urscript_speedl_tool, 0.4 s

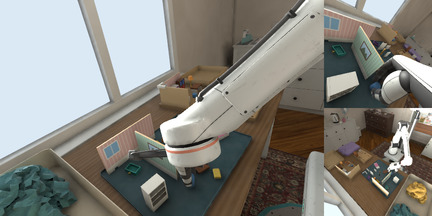R 20 435 356, 1 100 0, 14 0 99, 18, tips 22 46 177, 34 84 178, 9 88 178, -14 58 82, -31 58 75. Base. Camera 486, -7 47 88, 99 14 0

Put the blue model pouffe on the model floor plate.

speedl(in_tool([-0.043, 0.150, -0.084, 0.00, 0.00, 0.00]), a=5)
rq_move(249)
set_thumb([0.000, 0.000, 0.000])
set_index([0.000, 0.000, 0.000])
set_middle([0.000, 0.000, 0.000])
set_ring([-0.002, 0.004, -0.001])
set_little([-0.001, 0.002, -0.002])
set_base([0.000, 0.000, 0.000])
